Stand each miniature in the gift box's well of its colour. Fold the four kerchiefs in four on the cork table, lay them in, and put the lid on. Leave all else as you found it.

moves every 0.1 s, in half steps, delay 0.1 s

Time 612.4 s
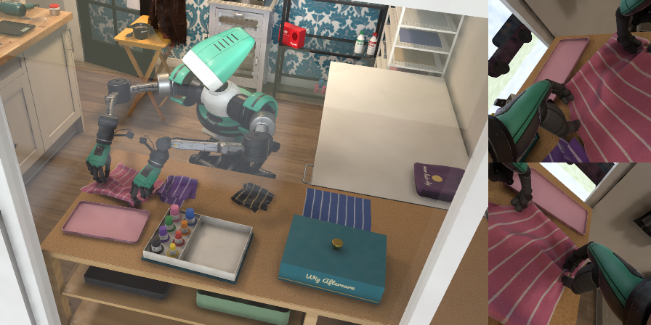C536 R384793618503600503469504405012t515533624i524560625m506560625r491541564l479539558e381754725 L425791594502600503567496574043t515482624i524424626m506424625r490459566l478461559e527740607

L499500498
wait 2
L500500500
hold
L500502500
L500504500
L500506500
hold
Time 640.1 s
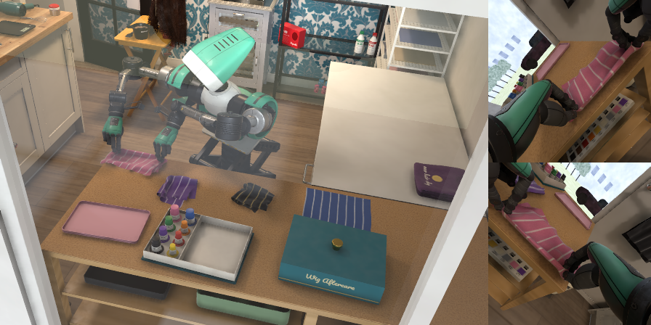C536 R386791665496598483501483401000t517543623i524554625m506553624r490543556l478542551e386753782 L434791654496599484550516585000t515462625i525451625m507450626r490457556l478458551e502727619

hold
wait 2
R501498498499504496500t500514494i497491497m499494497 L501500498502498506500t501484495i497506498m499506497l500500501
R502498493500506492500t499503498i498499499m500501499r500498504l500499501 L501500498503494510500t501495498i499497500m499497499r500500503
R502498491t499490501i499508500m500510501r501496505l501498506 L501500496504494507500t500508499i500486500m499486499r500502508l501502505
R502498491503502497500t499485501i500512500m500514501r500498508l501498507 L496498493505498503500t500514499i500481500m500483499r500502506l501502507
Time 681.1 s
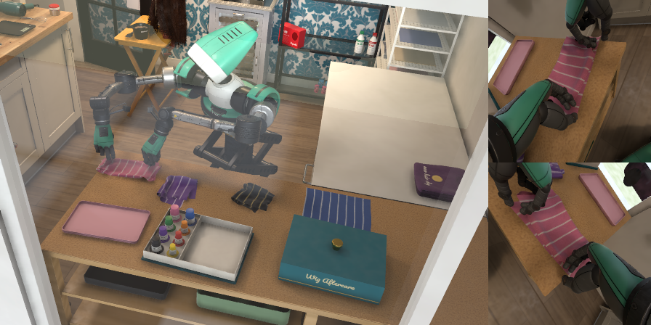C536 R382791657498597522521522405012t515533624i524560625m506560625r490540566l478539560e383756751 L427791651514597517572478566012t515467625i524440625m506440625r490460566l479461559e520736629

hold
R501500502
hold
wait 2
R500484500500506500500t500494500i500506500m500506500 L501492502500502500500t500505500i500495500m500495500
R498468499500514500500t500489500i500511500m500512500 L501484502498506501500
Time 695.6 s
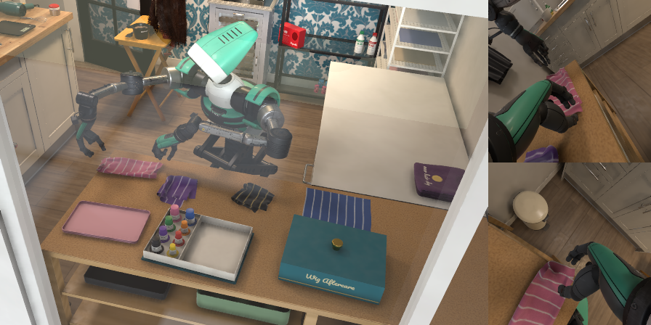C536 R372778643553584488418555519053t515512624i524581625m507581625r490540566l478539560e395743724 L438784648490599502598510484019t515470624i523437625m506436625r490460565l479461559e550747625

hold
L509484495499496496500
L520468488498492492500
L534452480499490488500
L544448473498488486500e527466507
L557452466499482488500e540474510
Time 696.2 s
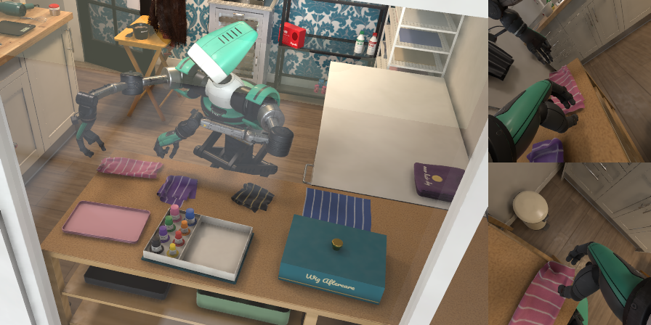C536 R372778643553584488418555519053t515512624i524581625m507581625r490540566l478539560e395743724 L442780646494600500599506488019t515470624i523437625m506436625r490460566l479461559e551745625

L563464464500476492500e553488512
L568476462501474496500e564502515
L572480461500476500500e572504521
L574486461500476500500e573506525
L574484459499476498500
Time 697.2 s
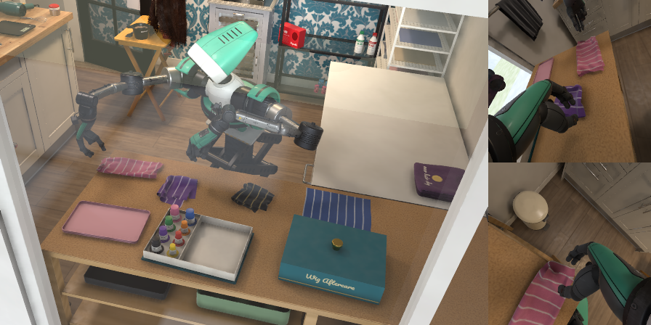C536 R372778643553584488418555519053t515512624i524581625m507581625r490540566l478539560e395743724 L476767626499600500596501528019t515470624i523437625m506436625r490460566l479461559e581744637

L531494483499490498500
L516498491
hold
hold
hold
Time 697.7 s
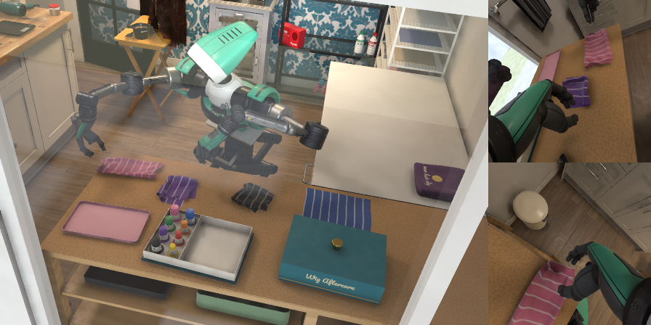C536 R372778643553584488418555519053t515512624i524581625m507581625r490540566l478539560e395743724 L483766622500600499594500535019t515470624i523437625m506436625r490460566l479461559e586746640

R501504502 L501498502
R501512502
R501520504499500498500
R504524505
R504526505499500498500
R504526505499500498500
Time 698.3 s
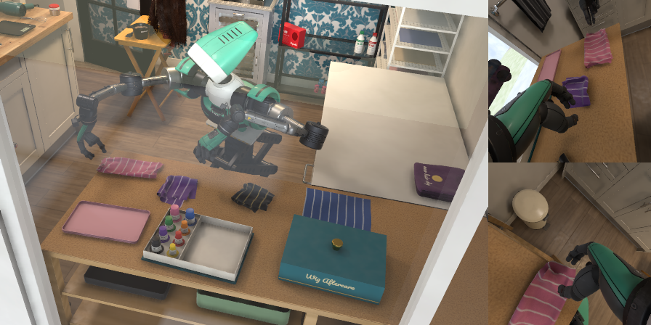C536 R372782644554583488419555519053t515512624i524581625m507581625r490540566l478539560e394745725 L483766622500600499594500535019t515470624i523437625m506436625r490460566l479461559e586746640

R501526504499500496500e493508510
R502528506
R502526506499500498500
R504526505499500498500
R505524503
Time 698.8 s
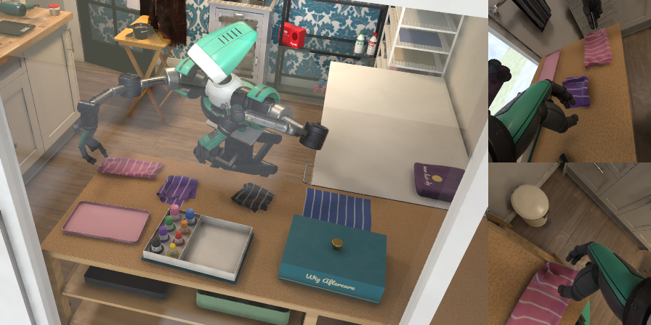C536 R373789645555582487420557519053t515512624i524581625m507581625r490540566l478539560e392748728 L483766622500600499594500535019t515470624i523437625m506436625r490460566l479461559e586746640

R506526500499500498500
R510524497499500496500 L500500500
R513520496
R520510497
R524502496
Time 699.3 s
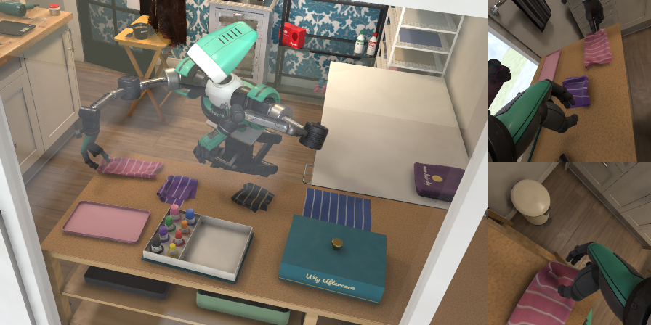C536 R375795645557581487421559519053t515512624i524581625m507581625r490540566l478539560e391752729 L483766622500600499594500535019t515470624i523437625m506436625r490460566l479461559e586746640

R522490496501500504500
R518482497502500508500
R512476497501500512500
R510474497502500514500
R508476498505500517500
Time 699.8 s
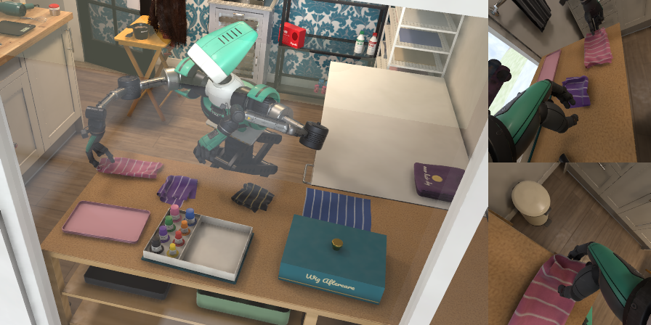C536 R379793644553584487419555519053t515512624i524581625m507581625r490540566l478539560e391751729 L483766622500600499594500535019t515470624i523437625m506436625r490460566l479461559e586746640

R510478499505500519500
R510486499505500517500
R506492500504500513500
R502496499
hold
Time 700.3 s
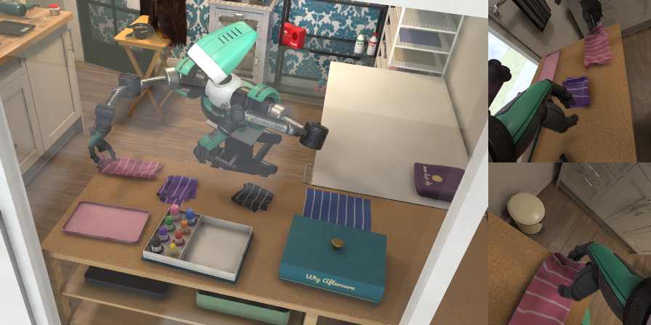C536 R381789644541591490412542521054t515512624i524581625m507581625r490540566l478539560e392748728 L483766622500600499594500535019t515470624i523437625m506436625r490460566l479461559e586746640

hold
hold
R500500500502500506500t500504500i500497500m500497500
R500502500503500512500t500510500i500492500m500492500
R502504499502500516500t500513500i500488500m500488500
R502506501502500516500t500511500i500488500m500488500e500492500
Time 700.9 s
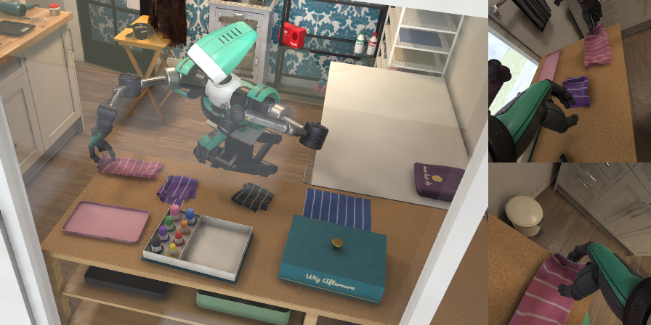C536 R381789643536593492410537521046t515516624i524578625m507578625r490540566l478539560e392748727 L483766622500600499594500535019t515470624i523437625m506436625r490460566l479461559e586746640

R501504502504500515500t500503500i500498500m500498500r500500499l500500499
R498504501504500515500i500499500m500499500
R498504501504500515500t500499500i500499500m500499500
R498504501502500516500t500505499i500495499m500495499
R498504501504500515500t500502500i500498500m500498500
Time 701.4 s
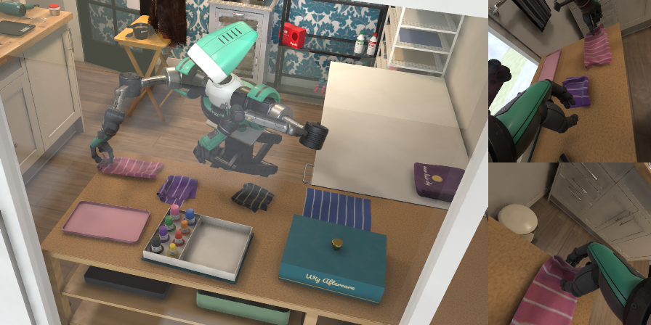C536 R380791644523597494406524522029t515524624i524568625m507569625r490540566l478539559e393746727 L483766622500600499594500535019t515470624i523437625m506436625r490460566l479461559e586746640

R498502501504500515500t500503500i500499500m500499500
R499502502504500515500t501506499i499497500m500497500r500500499l501500499
R501502502502500516500t501512497i499494499m499494498r500500497l501501497
R502502499502500516500
R504502499504500513500t500504499m500497499r500500497l501500497
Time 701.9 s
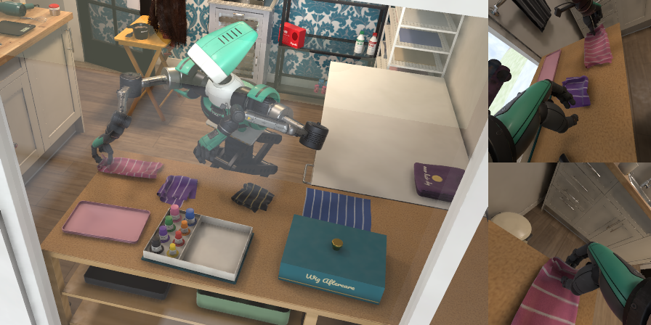C536 R379791644510599497403510523015t516533623i523563625m506563625r490540564l479539558e394746725 L483766622500600499594500535019t515470624i523437625m506436625r490460566l479461559e586746640

R504502499503500510500t499498501m500500501r500500497l500500498
Rt499496501i501501500l500500498
Rt499496502m500501501r500501498l500501499
Rt500497501r500501500
Rt500498501i500501501r500501501l500500501
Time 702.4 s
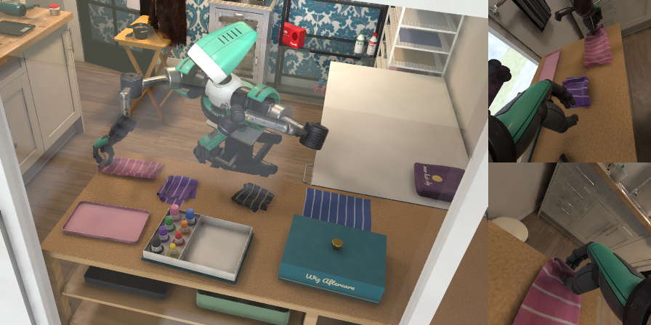C536 R379792644503600499403503523012t515534623i524561624m506562625r490540560l479540554e395746724 L483766622500600499594500535019t515470624i523437625m506436625r490460566l479461559e586746640

Ri500500501r500500502l500499502
R502498501t500499500r500500502l500499502
R504498501r500500502l501500502
R506498500499500498500r500500502
R508500498499500496500l500500502
R506502498
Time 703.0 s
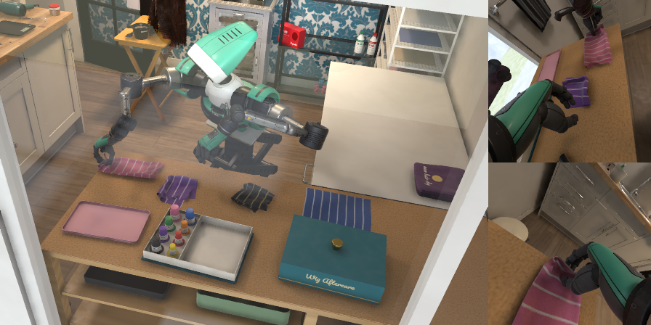C536 R380792644503600499403504523014t515532624i524561625m506562625r490541563l479540557e395746724 L483766622500600499594500535019t515470624i523437625m506436625r490460566l479461559e586746640

R502504499r500500501
hold
hold
hold
hold
R502500499499500498500t500504500i500498500m500498500
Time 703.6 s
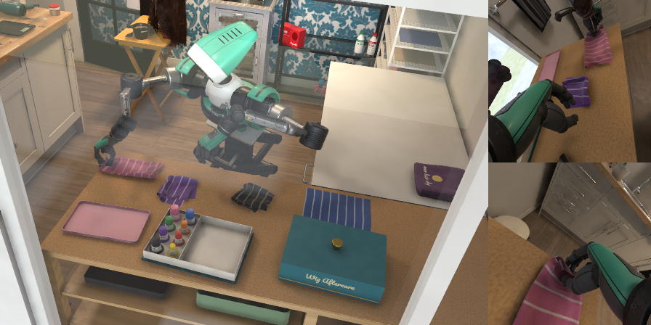C536 R381792644505600498403505523014t515532624i524561625m506562625r490541565l478540558e395746724 L483766622500600499594500535019t515470624i523437625m506436625r490460566l479461559e586746640

R504500499499500496500t501509498i499495499m500495499r500500498l501500498
R506500500t501515495i499492497m500493497r500500497
R506500500499500496500t501514495i499492497m500493497l501500497
R506498500501500496500t501509497r500500497
R504498499501500496500l500500498
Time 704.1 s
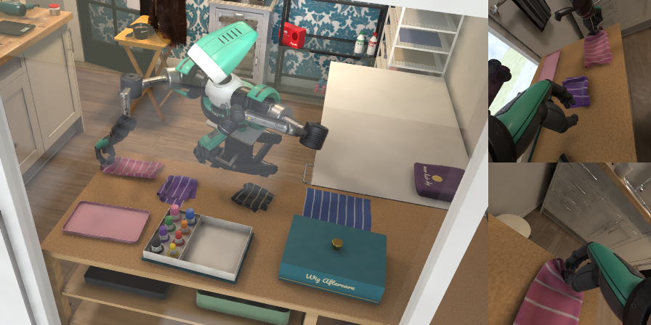C536 R382793643507600498403508523000t516544621i523555624m506555622r490541562l479540556e395747724 L483766622500600499594500535019t515470624i523437625m506436625r490460566l479461559e586746640

R504498499499500496500m500497499r500500497l500500498
R504500499i499495499l500501498
R504500501499500498500t501506498r499501497l500501498
Rm500496499l500501498
R500498500t501508497i499495498
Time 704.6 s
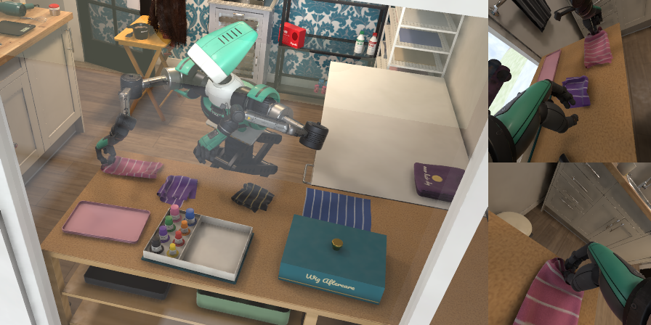C536 R383793643510599498403510523000t516544621i523555624m506555623r490541558l479541553e395747724 L483766622500600499594500535019t515470624i523437625m506436625r490460566l479461559e586746640

Ri499494498r500501499l500501499
Rl500501499
Rm499496498r500501499
Rr500501499
hold
Rm500496499
hold
R500498500499500498500
R498494501499500496500t501509497i499494498
R494488502498500494500
R493482504498500492500
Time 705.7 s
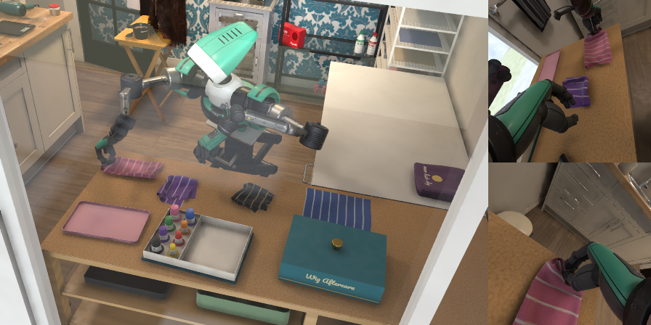C536 R383792643511599498403512523000t516543622i523555624m506553623r490543556l478542551e395747724 L483766622500600499594500535019t515470624i523437625m506436625r490460566l479461559e586746640

R491478505497500490500t500510497i499493498m500496498
R490478503497500488500
R490480503497500488500m499495498
R492482502497500490500t501510496i498493497e497488505
R492484502498500494500i498492497
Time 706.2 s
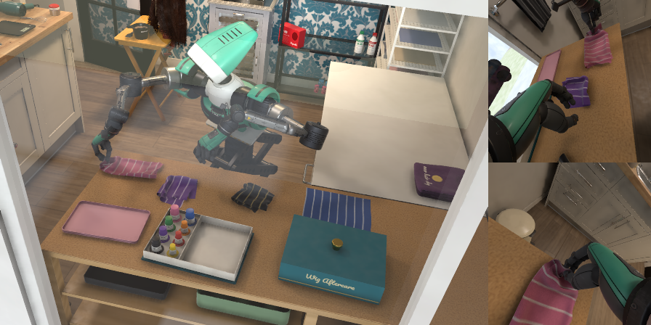C536 R381787644520598495405520522000t516544622i524554625m506553624r490543556l478542551e394746726 L483766622500600499594500535019t515470624i523437625m506436625r490460566l479461559e586746640

R494488502499500496500t501511495
R496494501499500496500m500495498
hold
hold
hold
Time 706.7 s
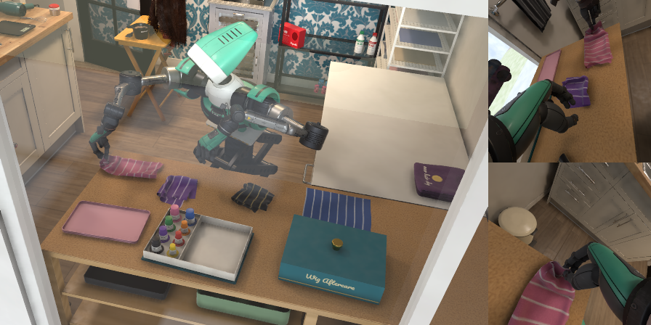C536 R380785644524597494406524522000t516544622i524554625m506552624r490543556l478542551e393744726 L483766622500600499594500535019t515470624i523437625m506436625r490460566l479461559e586746640

R497502503499500498500
R490504503498500494500
R483510505497500488500
R479512506496500487500
R475514507496500487500
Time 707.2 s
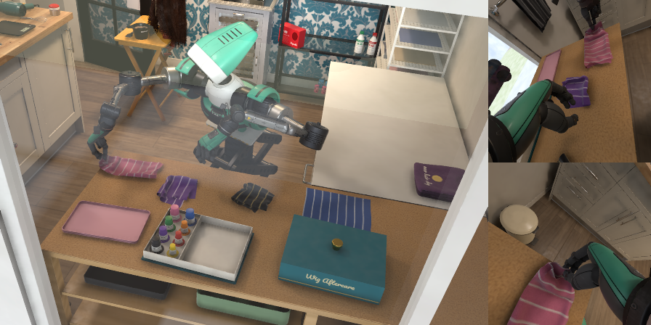C536 R377787644529596493407530522000t516544622i524554625m506552624r490543556l478542551e393745727 L483766622500600499594500535019t515470624i523437625m506436625r490460566l479461559e586746640

R477514506496500485500
R475514507496500485500
R475514507496500485500
R475512507496500485500
R477514506496500485500
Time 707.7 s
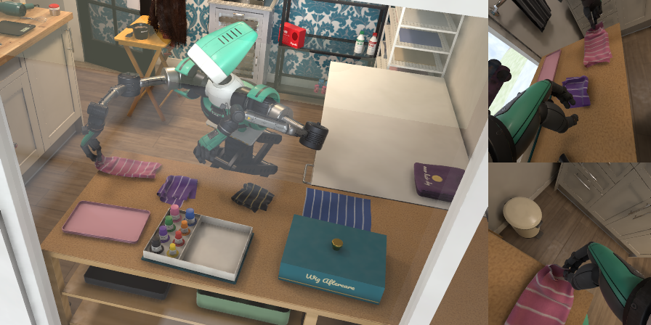C536 R372790646541591490412542521000t516544622i524554625m506552624r490543556l478542551e391748729 L483766622500600499594500535019t515470624i523437625m506436625r490460566l479461559e586746640

R477514506496500485500
R475514507496500485500
R477510506498500484500
R481510505498500486500
R486508502497500490500
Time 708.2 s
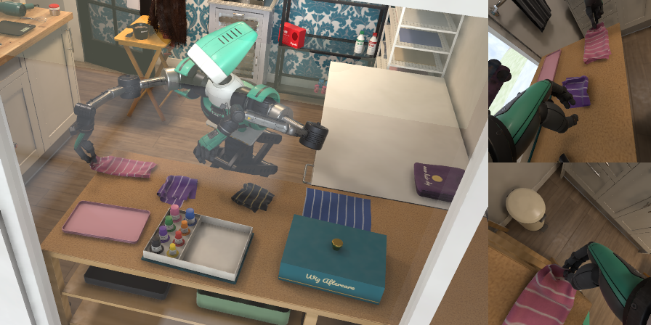C536 R366793647553584487419555519000t516544622i524554625m506552624r490543556l478542551e391750729 L483766622500600499594500535019t515470624i523437625m506436625r490460566l479461559e586746640

R490504503498500492500
R494500502
hold
hold
hold
R504498501499500498500t500508497i498495498m500498498r500500501
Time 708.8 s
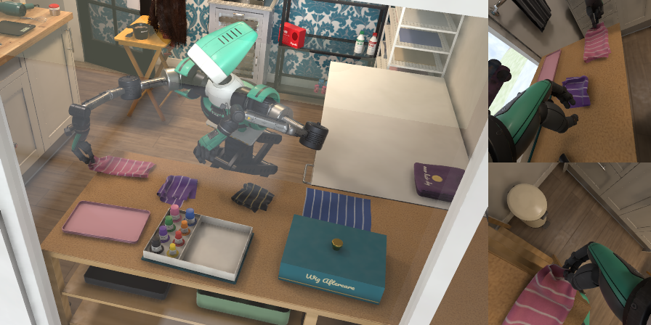C536 R365794647557581487421559518000t516544622i524554625m506552624r490543556l478542551e392751727 L483766622500600499594500535019t515470624i523437625m506436625r490460566l479461559e586746640

R508498500499500496500t499495500i500506500m501508500r500500503l500499501
R512500499498500494500t499480502i500516501m501519502r500498508l500499504
R514502498t499474503i500519501m500520502r500499506l501498505
R518502497499500496500t499480502i500516500m500515501r500499503
R520500497498500494500r500500502l500500502
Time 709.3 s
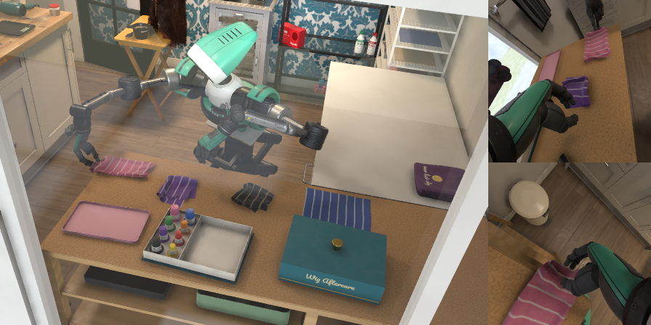C536 R367794647560579486423561518032t515524625i524571626m506571625r490541563l478540555e392751728 L483766622500600499594500535019t515470624i523437625m506436625r490460566l479461559e586746640

R522500496498500494500i500503500r500500502l500500502
R524502496499500496500
R526502495r500500502l500500502
R526502495499500498500
R522500496r500499501
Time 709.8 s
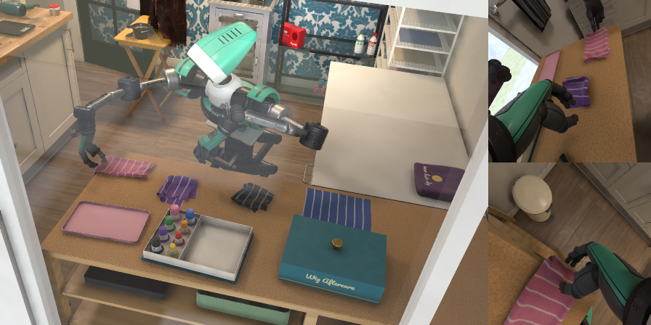C536 R373795646562577485425564517042t515518625i524576626m506575625r490541565l478540558e391753729 L483766622500600499594500535019t515470624i523437625m506436625r490460566l479461559e586746640

R519498495e501494502
R517496495l501499501
R515494496
R512488499501500502500
R506482500501500504500
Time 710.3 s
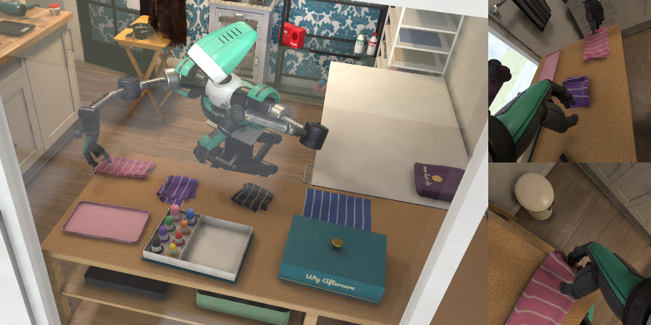C536 R378794644562577485425564517042t515518625i524576626m506575625r490540566l479539559e391752729 L483766622500600499594500535019t515470624i523437625m506436625r490460566l479461559e586746640

R502476499501500504500
R502478499501500504500
R504480499501500504500
R504484501502500506500
R502488501
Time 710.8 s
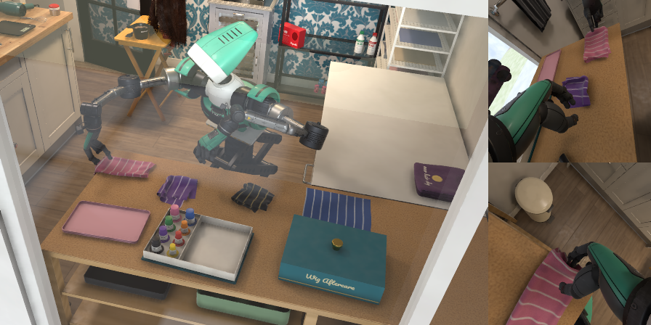C536 R378789644560579486423561518042t515518625i524576626m506575625r490540566l479539560e391750729 L483766622500600499594500535019t515470624i523437625m506436625r490460566l479461559e586746640

hold
hold
hold
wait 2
R498500501t500496500i500504500m500505500
R494498502t500490500i500510500m500510500
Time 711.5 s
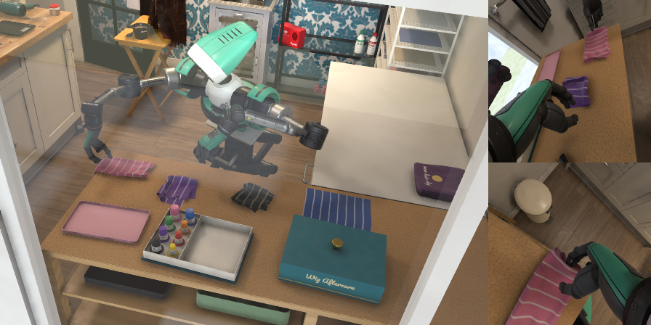C536 R378788644558580486422560518042t515518625i524576626m506575625r490540566l479539560e391749729 L483766622500600499594500535019t515470624i523437625m506436625r490460566l479461559e586746640

R488496503t500485500i500515500m500515500
R485496504t500483500i500517500m500517500
R483498505
R485498504m500506500
R485500504
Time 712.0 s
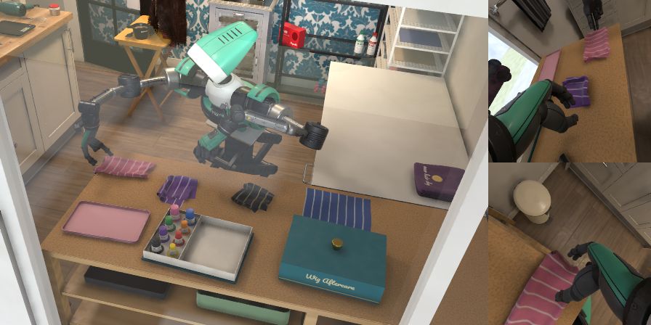C536 R375788645559580486422560518083t514498625i524596626m506596625r490540566l479539560e392749729 L483766622500600499594500535019t515470624i523437625m506436625r490460566l479461559e586746640

R485504504499500498500
R485508504
R487510504499500498500
R488512503499500498500
R490514503
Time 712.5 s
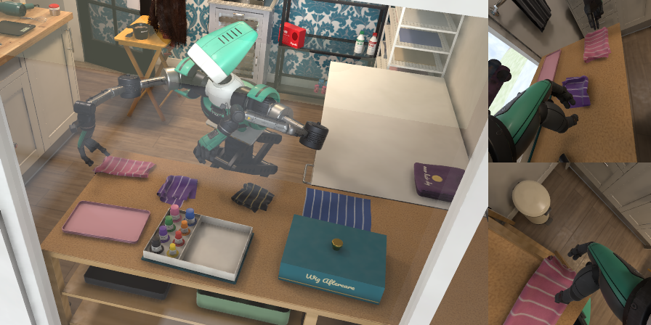C536 R372790646560579486423561518084t514497625i524597626m506597625r490540566l479539560e392749728 L483766622500600499594500535019t515470624i523437625m506436625r490460566l479461559e586746640

R494514502499500496500
R496514501
R498514501499500496500
R498514501
R500510500499500498500
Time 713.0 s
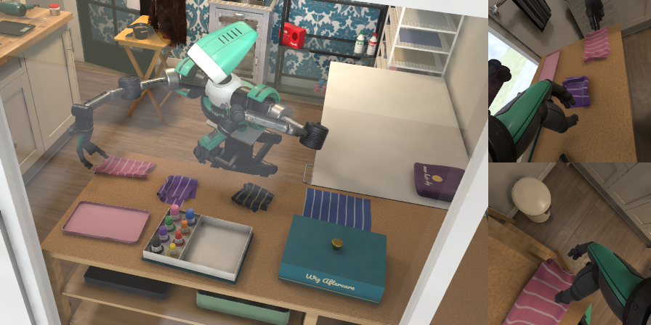C536 R370793646562577486425564518084t514497625i524597626m506597625r490540566l479539560e392751728 L483766622500600499594500535019t515470624i523437625m506436625r490460566l479461559e586746640

R500506500
hold
hold
hold
R502504501499500496500
R505508503498500492500
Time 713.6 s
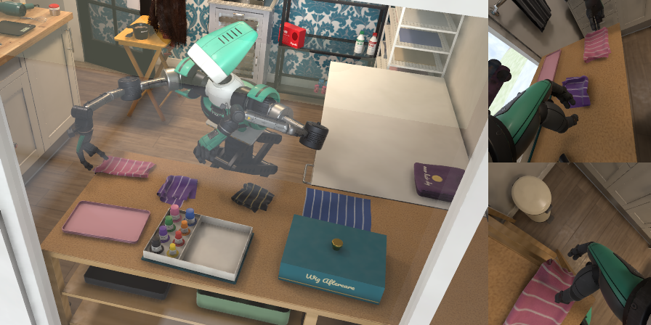C536 R370795646562577485425564517084t514497625i524597626m506597625r490540566l479539560e392752728 L483766622500600499594500535019t515470624i523437625m506436625r490460566l479461559e586746640

R508514506497500488500
R510514506496500487500
R514516505496500487500
R517512502497500488500
R519508501
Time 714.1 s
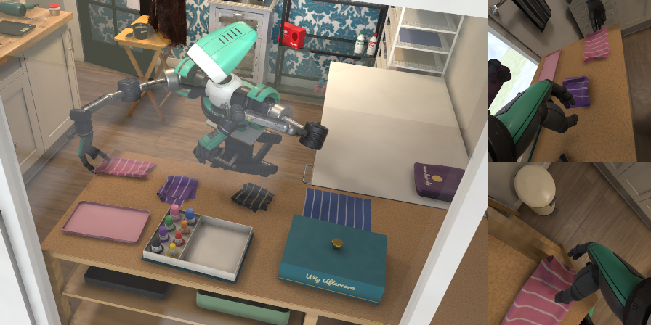C536 R373798647570570483432572515084t514497625i524597626m506597625r490540566l479539560e391755730 L483766622500600499594500535019t515470624i523437625m506436625r490460566l479461559e586746640

R520502499
R522498496
R522498496
R522500496
R522500496
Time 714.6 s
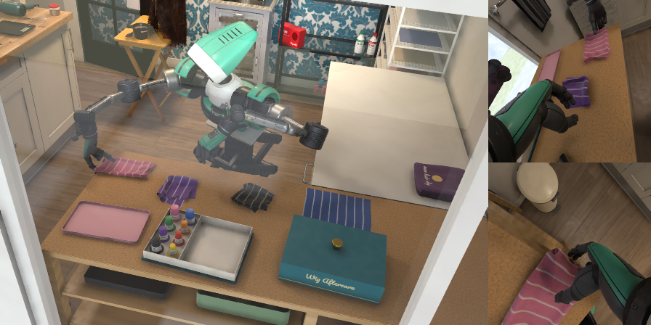C536 R378798646571568483433573515084t514497625i524597626m506597625r490540566l479539559e390757731 L483766622500600499594500535019t515470624i523437625m506436625r490460566l479461559e586746640

R521498494e498494501
R517494495
R510486497
R501480502
R496476501
